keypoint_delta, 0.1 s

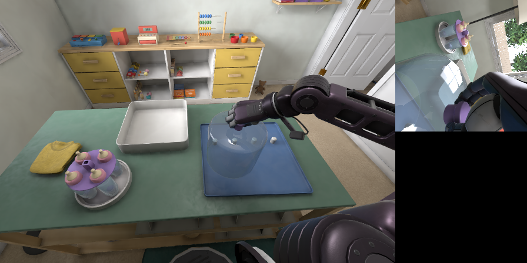R 129 345 349, -2 87 50, -100 0 -3, 24, tips 13 21 104, 17 57 105, 4 59 105, -11 52 102, -23 54 92. Base. Head -24 47. Camera 626, 0 73 68, 100 0 0

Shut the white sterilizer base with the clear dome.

R500483499484500500514500501t500510498i500493498m500497499r500500500l500501500 B500500500
